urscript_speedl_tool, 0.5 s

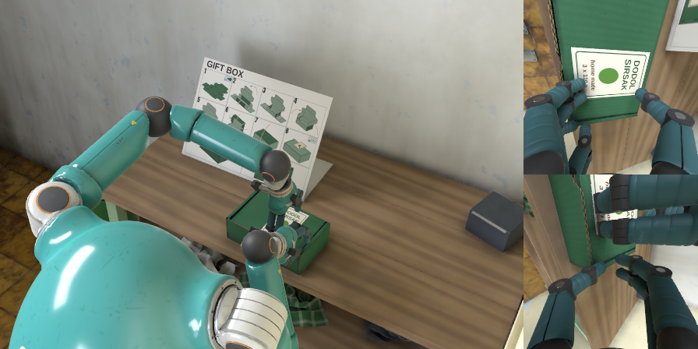R 90 1175 1116, 42 64 64, 36 -77 53, 13, tips 0 -15 145, 12 15 146, -12 15 147. L 66 1173 1195, 16 96 23, 53 -28 80, 70, tips 0 44 146, 12 -43 146, -12 -43 147. Base. Camera 2032, 0 65 76, 100 0 0

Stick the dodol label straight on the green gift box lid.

speedl(in_tool([0.000, 0.043, -0.037, 0.00, 0.00, 0.00]), a=5) # right
rq_move(201) # right
set_thumb([0.000, 0.004, 0.000]) # right
set_index([0.000, 0.000, 0.000]) # right
set_middle([0.000, 0.000, 0.000]) # right
speedl(in_tool([0.000, 0.013, -0.048, 0.00, 0.00, 0.00]), a=5) # left
rq_move(112) # left
set_thumb([0.000, 0.000, 0.000]) # left
set_index([0.000, 0.010, 0.000]) # left
set_middle([0.000, 0.005, 0.000]) # left
set_base([0.000, 0.000, 0.000])
